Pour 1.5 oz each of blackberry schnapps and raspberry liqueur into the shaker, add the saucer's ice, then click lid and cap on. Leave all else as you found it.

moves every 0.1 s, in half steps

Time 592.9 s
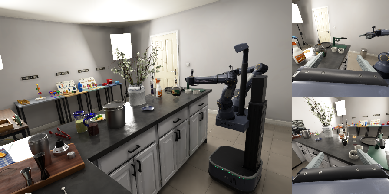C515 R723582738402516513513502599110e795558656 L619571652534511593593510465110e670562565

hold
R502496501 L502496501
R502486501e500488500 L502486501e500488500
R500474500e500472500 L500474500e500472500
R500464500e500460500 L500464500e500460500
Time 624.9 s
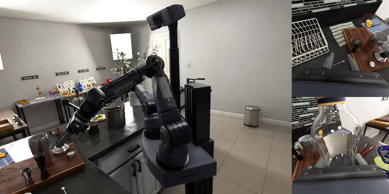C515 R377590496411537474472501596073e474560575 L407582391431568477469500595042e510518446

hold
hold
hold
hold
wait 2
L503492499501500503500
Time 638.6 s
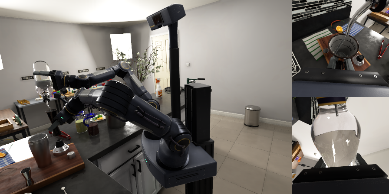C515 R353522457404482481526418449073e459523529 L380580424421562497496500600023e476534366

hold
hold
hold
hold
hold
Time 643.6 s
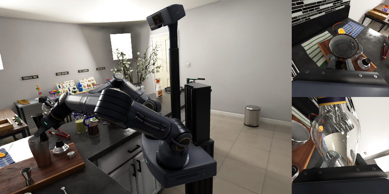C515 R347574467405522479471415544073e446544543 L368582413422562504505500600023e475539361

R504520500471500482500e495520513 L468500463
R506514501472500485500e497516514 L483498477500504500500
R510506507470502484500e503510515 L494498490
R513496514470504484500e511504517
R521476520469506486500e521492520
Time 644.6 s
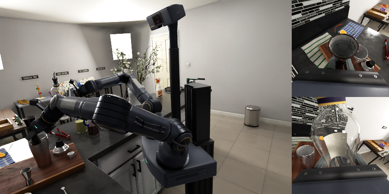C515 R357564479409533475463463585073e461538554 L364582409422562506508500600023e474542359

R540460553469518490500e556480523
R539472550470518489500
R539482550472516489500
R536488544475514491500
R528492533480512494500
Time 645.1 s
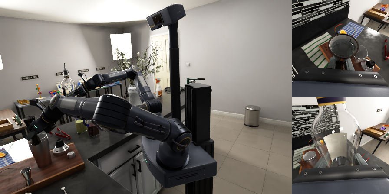C515 R368557494409536479476495597073e478533559 L364582409422562506508500600023e474542359

R518494521487508495500
R510494510
hold
hold
hold
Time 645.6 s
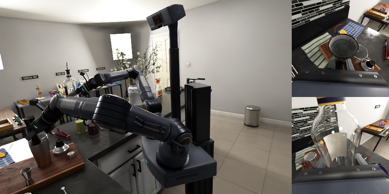C515 R369557496409537480478499598073e481533560 L364582409422562506508500600023e474542359

R504496500498500499500 L495508502499500502500
L481522506497500501500
L466542509496500500500
L453558511491500500500
L455554512484500500500
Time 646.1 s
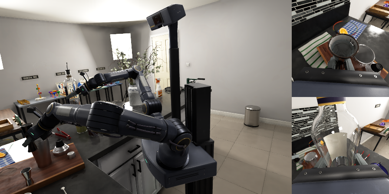C515 R369557496409537480478500598073e481533561 L357591411422562504508504600023e466548363

L466540513478500499500
L483514511471500498500
L495496509466500496500
L503488504462498495500
L504494497462498495500e483500541
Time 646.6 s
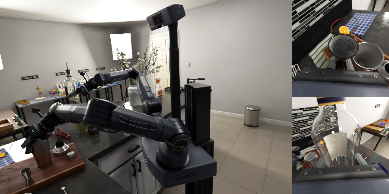C515 R369557496409537480478500598073e481533561 L351595414424563486509532594023e459549375

L505502491464500495500
L505512487464500495500
L505518487462500495500
L505520487462500495500
L506510485462500495500
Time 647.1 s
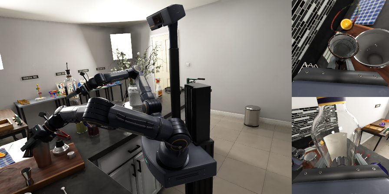C515 R369558496409537480478500598073e481533561 L352600411427557462511565575023e455550384

L506492485463500496500
L507484488464498495500
L506482489464498495500
L504482488463500496500
L504480488462500495500
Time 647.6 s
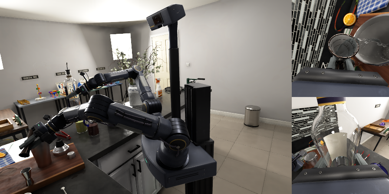C515 R369557496409537480478500598073e481533561 L352597408429544445514585551023e453550393

L505478491462500495500
L505476496464500495500
L505474496464500495500
L505470496463498496500
L503468499462498495500
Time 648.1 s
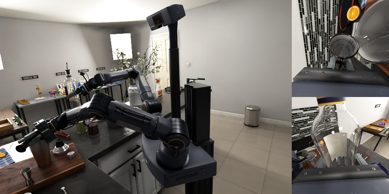C515 R369557496409537480478500598073e481533561 L352589407431523431519597514023e452550401

L504470502464500495500
L503470504463500496500
L502472505465500497500
L503478504472500497500
L504484502481500497500
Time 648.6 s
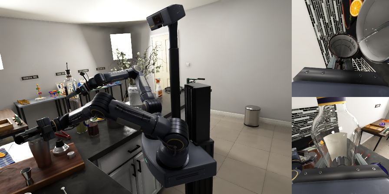C515 R369557496409537480478500598073e481533561 L352583408432504427523596485023e452551408

L504490500
L503494499497500501500
hold
L504500497502500501500
L505504496511500501500
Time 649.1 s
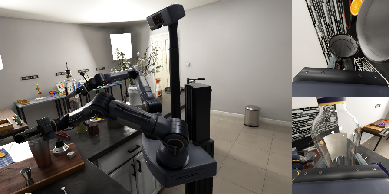C515 R369557496409537480478500598073e481533561 L352583408432504427523596484023e452551409

L504510493521500502500
L505520491538500505500
L505530491551500507500
L503532495557502508500
L503530499559502509500
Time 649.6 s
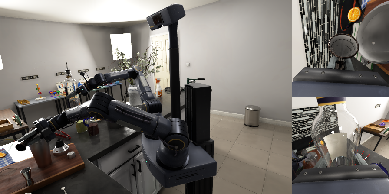C515 R369557496409537480478500598073e481533561 L352590407431530434518595525023e453549401

L503526504559500509500
L502522508557500508500
L502518510560500507500
L505514512559500509500
L521504502553500508500
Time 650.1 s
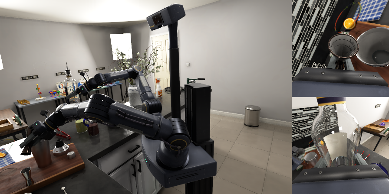C515 R369558496409537480478500598073e481533561 L353595410428555458511569571023e455548389

L544494489548500507500
L567486477541498508500e552470414
L584480465537496506500
L591476460537496506500
L591476460537496506500
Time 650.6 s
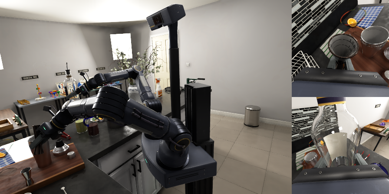C515 R369557496409537480478500598073e481533561 L372591402424562479505538592023e472538366

L590478462536496505500
L590478459536496505500
L586478462536496505500
L585478464536496505500
L568482470528498503500
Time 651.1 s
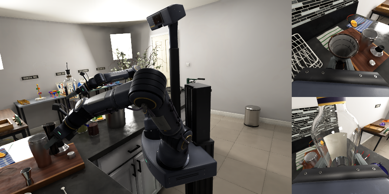C515 R369557496409537480478500598073e481533561 L395585393421562497500506600023e501526354

L544486481517498502500
L521492491
hold
hold
hold
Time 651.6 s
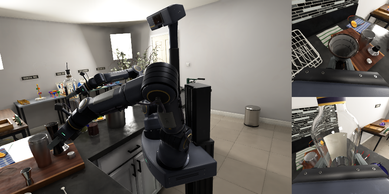C515 R369557496409537480478500598073e481533561 L399584391421561499500500600023e510523354

hold
B498500500
B495499501
B491498502
B487497503
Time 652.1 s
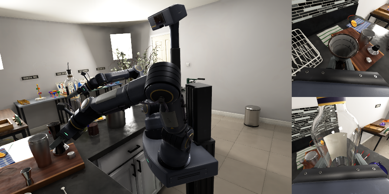C515 R371557496409537479478500598073e482533561 L401584391421561499499501600023e512523355

L504498500 B483496504
B479496505
B475495506
B472494506
B469494507
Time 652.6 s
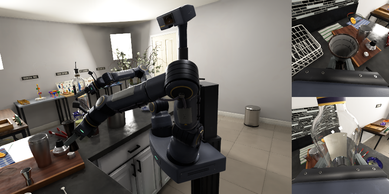C515 R383557499410537478476500597073e492533566 L415584394421561497497501600023e525523360

B465493508
B462492509
B458491510
B455490510
B452490511
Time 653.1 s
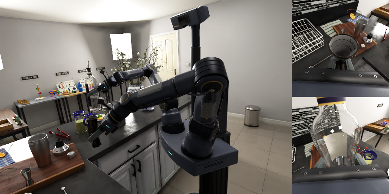C515 R403557503411537474472500596073e508533573 L438584400421561494493501600023e549523369

B450489512
B448489512
B444488513
B441488514
B439487514
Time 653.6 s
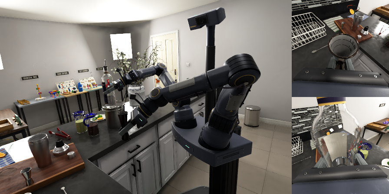C515 R429557510412537470467500595073e530533585 L470584409422561490488501599023e581523383

B437486514
B436486515
B434486516
B433485515
B430484516
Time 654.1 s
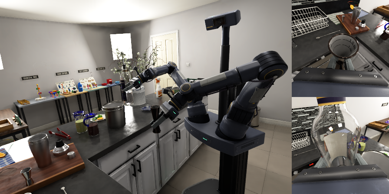C515 R459558520414537465462500593073e555533601 L506585421422561486483501598023e618523402

B430485516
B429485517
B427484517
R504494500 B428484517
B427484517
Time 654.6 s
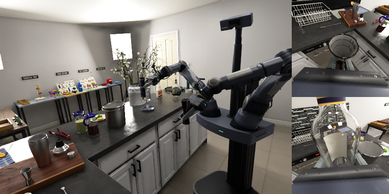C515 R492557533417537459456500590073e582533620 L545584438423561481476501597023e657523425

B426484517
B427484516
B427484517
B427484517
B428485517
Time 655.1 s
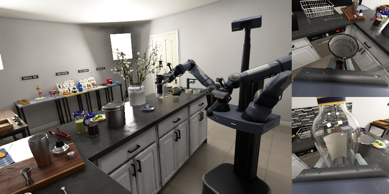C515 R524557548419537454450500587073e609533641 L583584457425561476470501595023e696523452

B427484517
B429484516
B431485516
B432485516
B435486515
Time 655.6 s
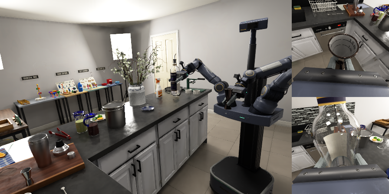C515 R551557563422537449446500584073e632533662 L615584475426561472465501594023e732523479

B434486515
B436487515
B439487514
B441487514
B444488513
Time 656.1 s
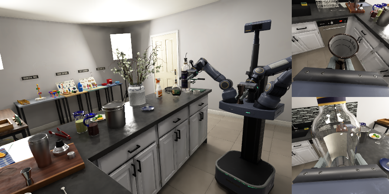C515 R579557581425537445441500580073e653533683 L649584497428561467459501591023e762523506

B447489512
B450489511
B451489511
B455490511
B458491510
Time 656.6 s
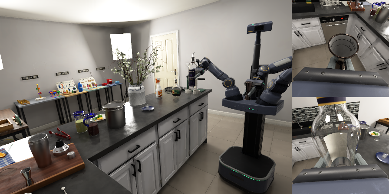C515 R597557594427537442438500578073e668533700 L669584512429561464456501590023e785523528

B461492509
B465493508
B469493507
B472494506
B476495506
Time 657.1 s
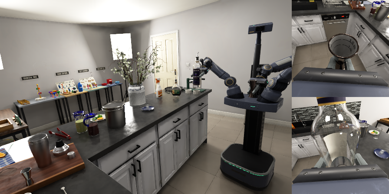C515 R611558604429537440435500576073e678533713 L686584525431561462453501588023e800523544

B479496505
B483497504
B486497503
B490498503
B494499502
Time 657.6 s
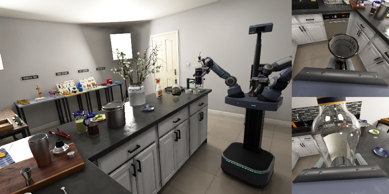C515 R616557608430537439434500575073e683533718 L693584531431561461451501587023e807523551

hold
hold
hold
hold
hold
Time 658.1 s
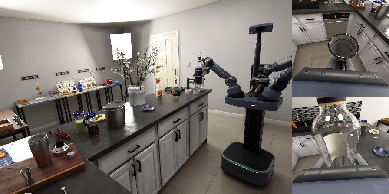C515 R617557608430537439434500575073e683533719 L693584530431561461451501587023e808523552

R500492513
R493490526500502500500
R482486547500504500500
R473480567500504500500
R466476586500504500500
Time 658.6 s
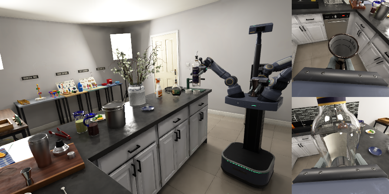C515 R611555620429537440436500577073e687534724 L693584530431561461451501587023e808523552

R460474597499506502500
R456474599499508502500
R456474599500508500500
R458474600500506500500
R461474599497506501500
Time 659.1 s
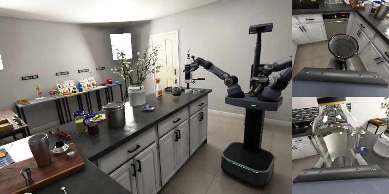C515 R600549645426537445440500580073e690545738 L693584531431561461451501587023e808523552

R463474603497508501500
R466476602500508500500
R467478600500510500500
R469478601499510502500
R472478600499510502500
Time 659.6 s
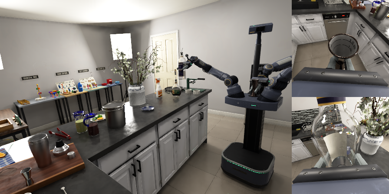C515 R589544676421537451448500585073e693555746 L693584531431561461451501587023e808523552

R472478603500510500500
R474478604500510500500
R475482607500512500500
R477482608500512500500
R480482605499512502500
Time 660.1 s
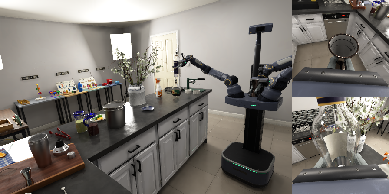C515 R581540705417537460456500590073e693560749 L693584531431561461451501587023e808523552

R480482605499512502500
R481482608500512500500
R481482608500512500500
R481482603499512502500
R483482595499512502500
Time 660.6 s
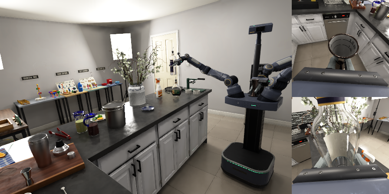C515 R575537732413537468466500594073e691561747 L693584531431561461451501587023e808523552

R486484581500510500500
R493486555500506500500
R497488530500504500500
R500490513
R504492502
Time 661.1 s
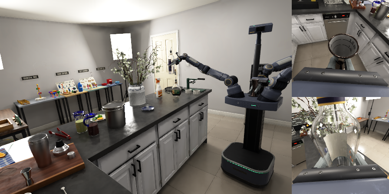C515 R572536746411537473471501596073e686558743 L693584531431561461451501587023e808523552

hold
hold
hold
hold
hold
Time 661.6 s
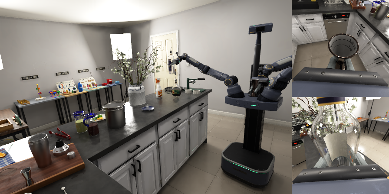C515 R572536746411537473471501596073e686558743 L693584531431561461451501587023e808523552

R506494497
hold
hold
hold
B500497500
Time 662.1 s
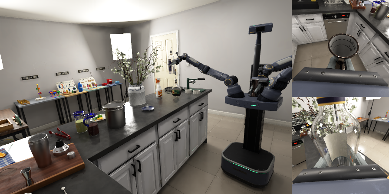C515 R572536746411537473471501596073e686558743 L693584531431561461451501587023e808523552

B499488500
B499476500
R502498505 B498464500
R501500507500500500500 B498454500
R503496504 B498445500
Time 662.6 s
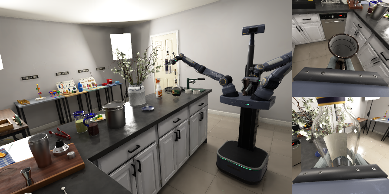C515 R562535760411537473471500596073e677559755 L682584545431561461451501587023e798523564

B498441500
B497437500
B497438500
B497439500
B497445500
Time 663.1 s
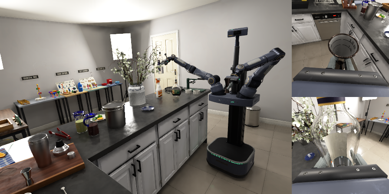C515 R540536787411537473471501596073e656558781 L660584571431561461451501587023e777523590

B498451500
B498462500
B499472499
B499484500
hold
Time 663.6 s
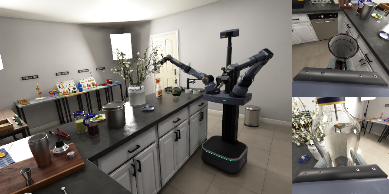C515 R530536799411537473471500596073e644558796 L650584584431561461451501587023e766523605

hold
hold
hold
hold
hold
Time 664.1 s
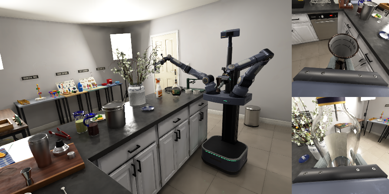C515 R530536799411537473471501596073e644558796 L650584584431561461451501587023e766523605

hold
hold
hold
hold
R501510498
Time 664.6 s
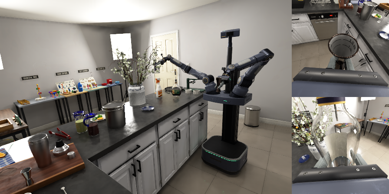C515 R530536799411537473471500596073e644558796 L650584583431561461451501587023e766523605

R496532498500498500500
R488562498500496500500
R482584495500494500500
R480596494500494500500
R480598494500494500500
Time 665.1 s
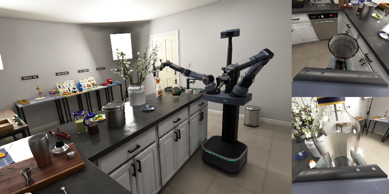C515 R525555798412537470467500595073e644571801 L650584584431561461451501587023e766523605

R479600493500494500500
R479596493500494500500
R479600493500492500500
R479598493500494500500
R480598494500494500500
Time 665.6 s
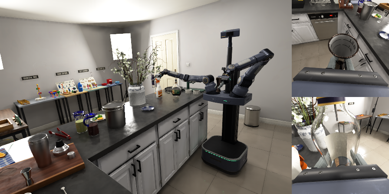C515 R518584796414537464462500592073e640589801 L650584583431561461451501587023e766523605

R482594495
R487592495499496497500
R492582494
R496566495500500500500
R499554497
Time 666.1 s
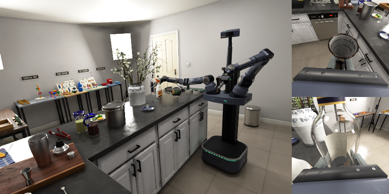C515 R513611795415537462459500591073e637603797 L650584583431561461451501587023e766523605

R501530498
R503512499
hold
R504498500500500500537
hold
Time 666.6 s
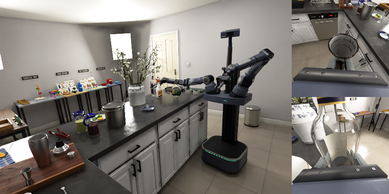C515 R513615795415537462459500591073e637606796 L651584583431561461451501587023e766523605

hold
hold
R504500500
hold
hold
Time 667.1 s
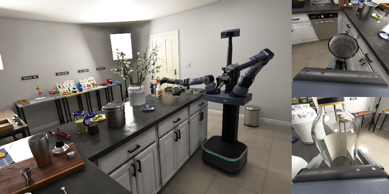C515 R513615795415537462459500591110e637606796 L650584583431561461451501587023e765523605

hold
hold
hold
R502498501
hold
